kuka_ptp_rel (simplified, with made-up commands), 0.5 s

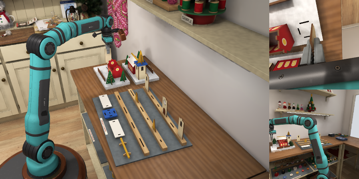R joints -21 13 84 0 83 37, 743 261 138, -1 0 -100, 27 96 0, 3. Base. Camera -140 -1181 893, 51 66 -54, 78 -62 -2

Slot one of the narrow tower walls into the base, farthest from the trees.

PTP_REL {A1 0.10, A2 -0.09, A3 0.50, A4 0.00, A5 -0.40, A6 -0.10}
GRIP(0.2)
